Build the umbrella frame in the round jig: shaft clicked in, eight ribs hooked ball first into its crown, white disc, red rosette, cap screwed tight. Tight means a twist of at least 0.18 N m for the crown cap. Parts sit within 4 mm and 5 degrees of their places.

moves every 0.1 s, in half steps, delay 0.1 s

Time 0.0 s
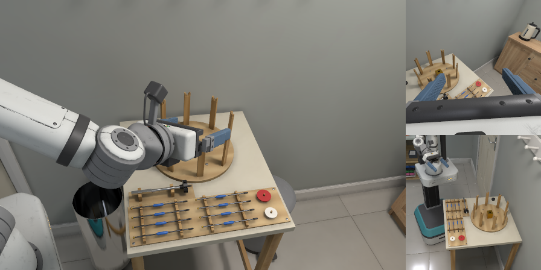C543 R504611376555539574584476451110e388549336

hold
R500502500
R500512500e500512500
R500524500e500524500
R500534500e500536500
R500542500e500540500
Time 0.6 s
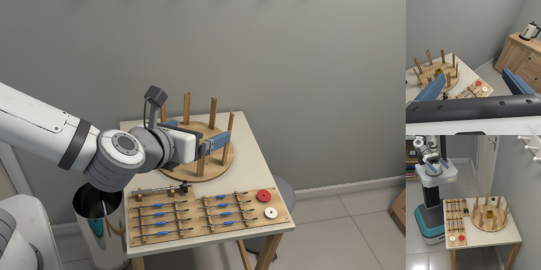C543 R504613376555539574584475451110e388552336

R500550500e504542499
R500550500e504540499
R500544500e502540500
R500540500e500540500
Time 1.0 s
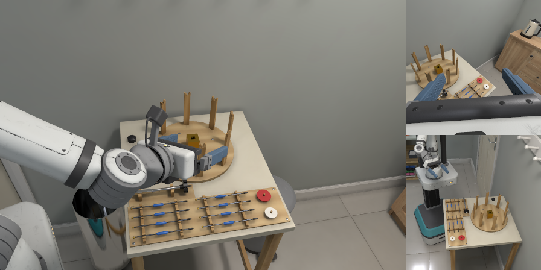C543 R504622376555539574584475451110e389560336

R500536500e498540500
R500538500e500540500
R500538500e500540500
R500540500e500540500
